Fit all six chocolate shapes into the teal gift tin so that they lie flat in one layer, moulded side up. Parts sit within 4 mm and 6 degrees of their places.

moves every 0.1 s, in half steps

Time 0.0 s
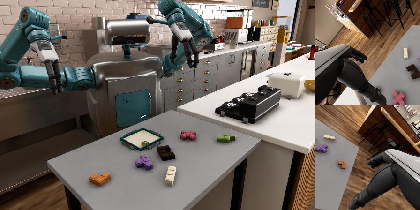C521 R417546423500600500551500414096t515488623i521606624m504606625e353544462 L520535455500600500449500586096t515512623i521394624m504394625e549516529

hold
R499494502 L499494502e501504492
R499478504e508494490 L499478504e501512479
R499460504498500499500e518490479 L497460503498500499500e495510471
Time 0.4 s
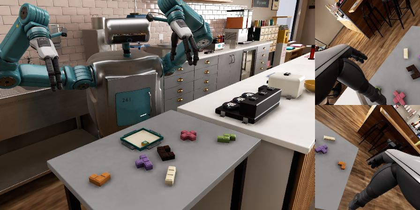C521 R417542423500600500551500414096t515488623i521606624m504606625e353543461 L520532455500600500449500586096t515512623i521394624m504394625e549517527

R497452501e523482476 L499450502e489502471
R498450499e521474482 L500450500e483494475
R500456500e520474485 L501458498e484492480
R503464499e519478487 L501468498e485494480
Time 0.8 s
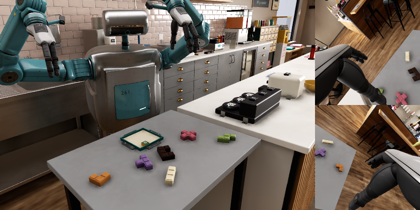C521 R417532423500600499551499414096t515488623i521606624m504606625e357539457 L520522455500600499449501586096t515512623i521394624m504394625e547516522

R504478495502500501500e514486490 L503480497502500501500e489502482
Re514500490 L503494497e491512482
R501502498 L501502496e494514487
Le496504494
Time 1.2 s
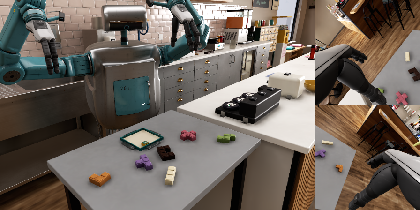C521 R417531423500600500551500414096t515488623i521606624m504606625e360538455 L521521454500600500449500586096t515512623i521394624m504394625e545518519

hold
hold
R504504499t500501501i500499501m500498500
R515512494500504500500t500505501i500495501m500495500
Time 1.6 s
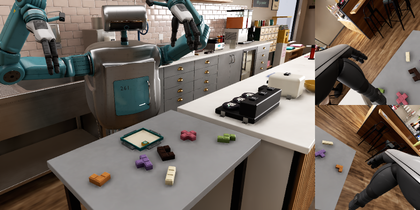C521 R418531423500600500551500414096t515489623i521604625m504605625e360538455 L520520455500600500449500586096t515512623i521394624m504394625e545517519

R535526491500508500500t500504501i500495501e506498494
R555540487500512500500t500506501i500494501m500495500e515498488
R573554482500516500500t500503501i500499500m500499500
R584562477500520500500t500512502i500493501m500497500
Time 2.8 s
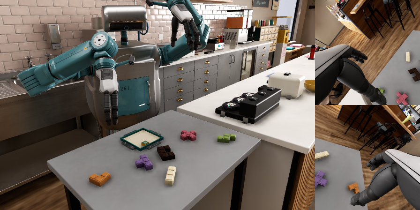C521 R466568410499600500514500401086t515496624i521598625m504598625e393546441 L520520455500600500449500586096t515512623i521394624m504394625e545517519

R585566478500518500500
R585566478501520498500e582518500
R585566478499520497500
R586564476498520499500
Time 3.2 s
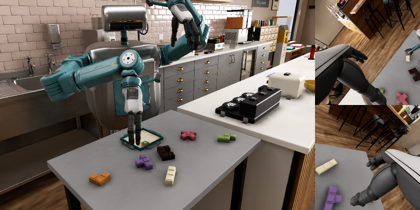C521 R484582405500600500499500400087t515496624i521598625m504598625e412550441 L520520455500600500449500586096t515512623i521394624m504394625e545517519

R586566476498520499500
R585566478498518499500
R581566479498518499500
R572566480498516499500
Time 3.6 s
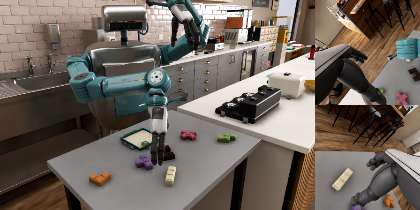C521 R502596400499600500486500401087t515496624i521598625m504598625e433555447 L520520455500600500449500586096t515512623i521394624m504394625e545517519

R551556486498512499500
R530540491499508497500
R512524496
R505512497
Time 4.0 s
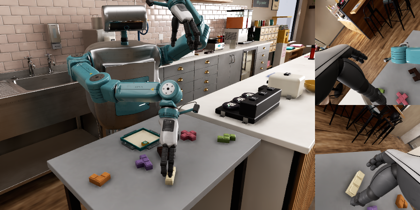C521 R508604399500600500481500402087t515496624i521598625m504598625e445557453 L520520455500600500449500586096t515512623i521394624m504394625e545517519

hold
R500500500
hold
hold
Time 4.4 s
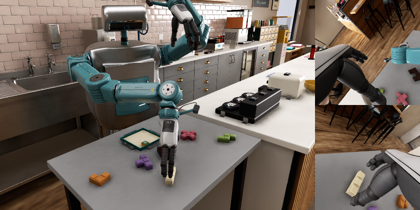C521 R508604399500600500481500402087t515496624i521598625m504598625e445557453 L520520455500600500449500586096t515512623i521394624m504394625e545517519

hold
R501508498
R501518496t500501500i500499500
R501528498502498501500t500505501i500496501m500498500
R500530500t500503500i500497500
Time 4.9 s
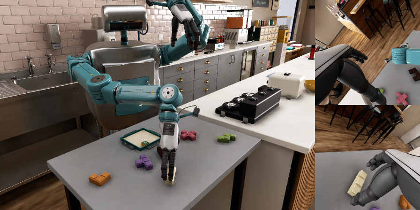C521 R508607398500600500481500402085t515497624i521597625m504597625e445559454 L520520455500600500449500586096t515512623i521394624m504394625e545517519

R500528500t500502500i500498500m500499500
R502522501t500505500i500497500m500498500
R502512501t500501500i500499500m500499500
Rt500505500i500497500m500497500
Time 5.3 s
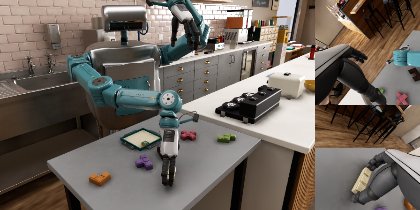C521 R508612399500600500482500402078t515502625i521593626m504595625e446561455 L520520455500600500449500586096t515512623i521394624m504394625e545517519

Rt500498500i500501500m500499500
Rt500501500i500498500m500497500
Rt500503500i500496500m500495500
Rt500503500
Rt500503500i500496500m500495500
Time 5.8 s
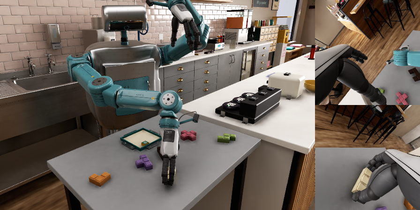C521 R508612399500600500482500402070t515504625i521589625m504589625e446561455 L520520455500600500449500586096t515512623i521394624m504394625e545517519

Rt500503500i500496500m500495500
Rt500499500i500495500m500495500
Rt500501500i500499500m499500500
Rt500507500i500498500m500500499
Rt500512500i500497500m500499500
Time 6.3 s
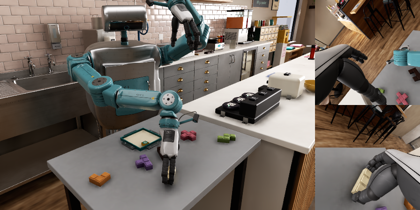C521 R508612399500600501482500402069t515504625i521587625m504588625e446561455 L520520455500600500449500586096t515512623i521394624m504394625e545517519

Ri500495500
Rt500511500i500493500m500495500
Ri500492500
hold
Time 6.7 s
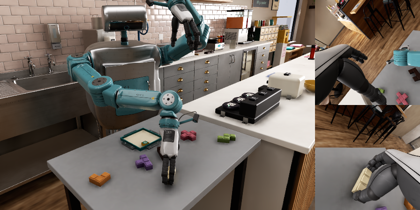C521 R508612399500600500482500402066t515506625i521587625m504587625e446561455 L520520455500600500449500586096t515512623i521394624m504394625e545517519

hold
R500494500
R500486500
R497470501
R496458507500496500500e484478484
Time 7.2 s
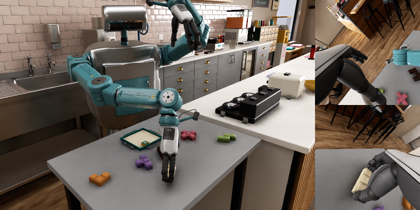C521 R508609399500600500482500402066t515506625i521587625m504587625e445560454 L521520455500600500449500586096t515512623i521394624m504394625e545517519

R487454521500488500500
R474460540499478502500
R461474559500466500500
R452488575500458500500
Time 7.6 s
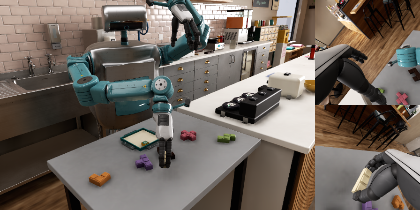C521 R503601406500600499497499400066t515506625i521587625m504587625e432559447 L521520455500600500449500586096t515512623i521394624m504394625e545517519

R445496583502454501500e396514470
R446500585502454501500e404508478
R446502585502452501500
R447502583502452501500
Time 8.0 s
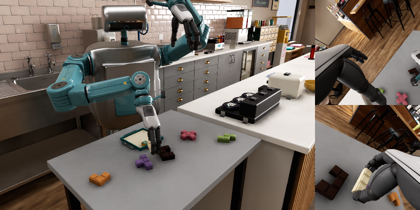C521 R492600424500600499530499405066t515506625i521587625m504587625e412561442 L520520455500600500449500586096t515512623i521394624m504394625e545518519

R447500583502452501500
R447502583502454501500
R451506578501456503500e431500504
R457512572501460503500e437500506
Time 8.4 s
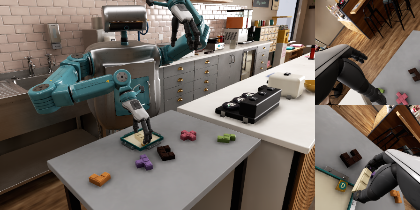C521 R481601441500600499559499419066t515506625i521587625m504587625e396563442 L520520455500600500449500586096t515512623i521394624m504394625e545517519

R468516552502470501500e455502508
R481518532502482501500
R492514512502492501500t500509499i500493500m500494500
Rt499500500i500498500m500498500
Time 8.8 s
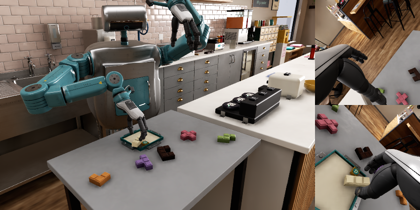C521 R476604448500600499571500429049t515517624i521579625m504582625e389563443 L520520454500600500449500586096t515512623i521394624m504394625e545517519

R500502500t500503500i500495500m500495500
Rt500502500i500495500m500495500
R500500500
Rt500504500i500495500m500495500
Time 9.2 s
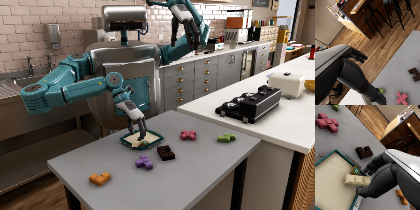C521 R476604448500600500571500429040t515520624i521573625m504576625e389564443 L520520455500600500449500586096t515512623i521394624m504394625e545517519

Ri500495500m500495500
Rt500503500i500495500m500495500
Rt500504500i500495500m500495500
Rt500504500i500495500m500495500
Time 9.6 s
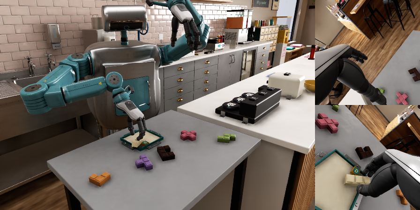C521 R476604448500600500571500429030t515523624i521567625m504570625e389564443 L520520455500600500449500586096t515512623i521394624m504394625e545517519

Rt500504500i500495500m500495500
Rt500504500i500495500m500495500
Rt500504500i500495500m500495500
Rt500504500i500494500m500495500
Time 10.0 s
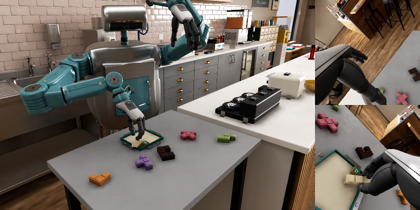C521 R476604448500600500571500429020t515528624i521561626m504564625e389564443 L520520455500600500449500586096t515512623i521394624m504394625e545517519

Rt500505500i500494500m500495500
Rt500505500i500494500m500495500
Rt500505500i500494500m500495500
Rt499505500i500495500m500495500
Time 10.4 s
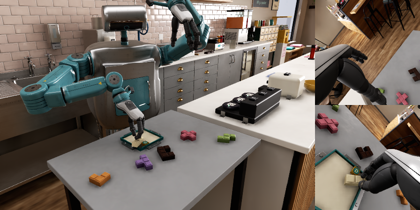C521 R476604448500600500571500429008t516534624i521554626m504558625e389564443 L520520455500600500449500586096t515512623i521394624m504394625e545517519

Rt499505500m500495500
Rt500503500i500499499m500498500
R500500500500502500500t500495500i500511499m500507500
R500498500500504500500t500488500i500517501m500514500
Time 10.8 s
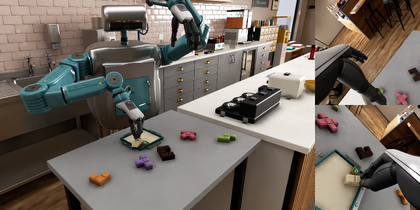C521 R476604448500600500570500429002t515537625i521552626m504556625e389564443 L520520455500600500449500586096t515512623i521394624m504394625e545517519

R502494501497514501500t500483500i500520500m500516500
R504490501496528505500t500482500i500521500m500517500
R506490502494540506500t500481500i500519499m500518500
R508492503494546506500t500481500i500519499m500519500
